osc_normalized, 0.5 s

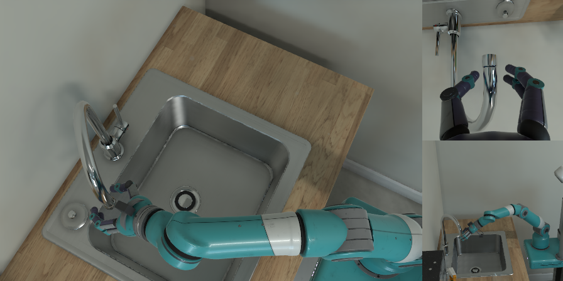R 645 241 1150, 81 -1 -59, 2 100 0, 40, tips 0 -29 122, 10 27 124, -10 24 123. Camera 394 300 1930, 16 -32 -93, -89 -46 1

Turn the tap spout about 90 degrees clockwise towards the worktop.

[-0.415, 0.005, 0.181, 0.000, 0.000, -0.001, -0.32, 0.000, -0.016, 0.006, 0.000, 0.028, 0.000, 0.000, 0.033, 0.003]
